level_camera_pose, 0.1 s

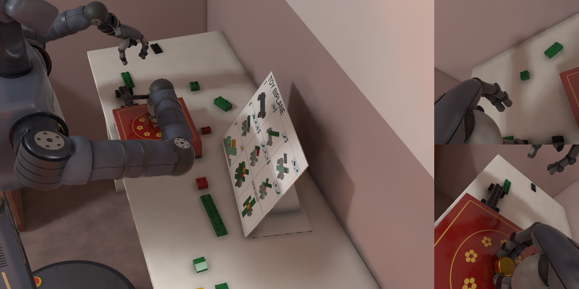R -186 1211 1471, -2 100 3, -20 -3 98, 22, tips 15 27 124, 24 64 126, 6 65 126, -10 43 56, -22 42 51. L -265 1102 1660, 0 100 0, -79 0 -61, 50, tips 15 -14 125, 24 -79 125, 6 -79 125, -10 -40 66, -21 -39 60. Camera 1304, 1 67 75, 100 -1 0
R453803618498600503480497598022t500500500i500500500m500500500r500500500l500500500 L434776665500600500421500439050t500500500i500500500m500500500r500500500l500500500

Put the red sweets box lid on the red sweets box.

R454803618498600503480497598026t500499500i500503500m501503500r500499500 Ll501500500
